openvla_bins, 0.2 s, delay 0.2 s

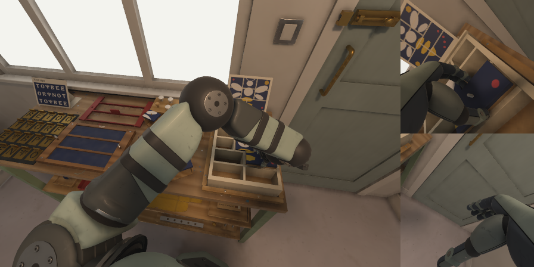R 485 163 345, 0 66 75, 44 -68 59, 81, tips 13 -10 103, 18 89 104, 3 90 105, -11 90 102. L 230 91 633, -2 66 75, -17 74 -65, 49, tips 13 -9 105, 20 -71 106, 5 -71 106, -9 -36 47. Base. Head 26 49. Camera 629, 0 -66 -75

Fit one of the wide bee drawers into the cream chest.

128 128 128 128 128 128 255 128 128 128 128 128 128 128 128 128 128 128 128 128 129 129 128 128 128 108 128 128 128 128 128 128 128 128 128 128 128 128 128 128 128 128 128
